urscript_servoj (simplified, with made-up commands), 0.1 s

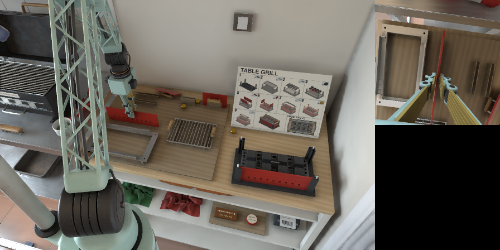R joints -29 41 117 0 22 -70, 622 322 88, 0 0 -100, 99 16 0, 13. Torso joints 153. Base. Camera -176 -402 1054, 61 32 -72, 41 -91 -5
servoj([-0.4978, 0.7082, 2.0498, 0.0000, 0.3849, -1.2290])
rq_move(236)
set_torso([0.153])
set_base([0.000, 0.000, 0.0000])

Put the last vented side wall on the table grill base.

servoj([-0.5018, 0.7087, 2.0483, -0.0005, 0.3860, -1.2246])
set_base([0.000, 0.000, 0.0003])
